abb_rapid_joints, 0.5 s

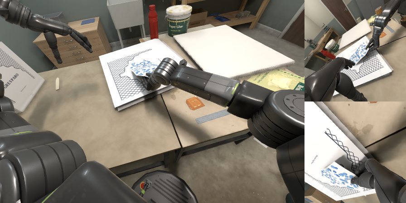R joints 97 -16 -93 66 -110 46 26, 524 338 861, 44 88 -16, -7 -14 -99, 0, tips 15 43 126, 22 55 126, 4 50 126, -13 47 122, -27 49 110. L joints 137 99 -81 95 105 -101 -22, 340 538 1035, 1 1 -100, -90 43 0, 96, tips 15 12 123, 21 -106 124, 4 -106 126, -13 -107 122, -28 -104 102. Torso joints 166. Camera 156 48 1237, 48 38 -79, 51 -85 -10
T_ROB_R: MoveAbsJ [97.3,-16.2,-92.8,66.0,-110.1,46.0,26.3], vmax, fine, tool0;
T_ROB_R: g_MoveTo 0.0;
T_ROB_R: Set_thumb [15.2,42.7,125.7];
T_ROB_R: Set_index [21.9,54.5,126.3];
T_ROB_R: Set_middle [4.1,49.7,126.4];
T_ROB_R: Set_ring [-12.5,46.6,122.0];
T_ROB_R: Set_little [-27.2,48.7,109.5];
T_ROB_L: MoveAbsJ [137.5,98.7,-81.5,94.6,105.2,-101.2,-22.3], vmax, fine, tool0;
T_ROB_L: g_MoveTo 96.0;
T_ROB_L: Set_thumb [15.4,12.3,123.0];
T_ROB_L: Set_index [21.1,-105.7,124.2];
T_ROB_L: Set_middle [4.3,-106.0,125.6];
T_ROB_L: Set_ring [-12.5,-106.9,121.5];
T_ROB_L: Set_little [-28.1,-104.4,102.2];
Set_torso [166.0];

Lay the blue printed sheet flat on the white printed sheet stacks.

T_ROB_R: MoveAbsJ [96.2,-19.1,-93.7,61.6,-111.5,45.0,27.3], vmax, fine, tool0;
T_ROB_R: Set_thumb [16.0,57.2,121.1];
T_ROB_R: Set_index [20.8,46.0,123.3];
T_ROB_R: Set_middle [4.5,44.6,123.9];
T_ROB_R: Set_little [-28.0,49.5,109.5];
T_ROB_L: MoveAbsJ [137.5,98.7,-81.5,94.6,105.2,-101.2,-22.2], vmax, fine, tool0;
T_ROB_L: Set_thumb [15.5,12.0,123.3];
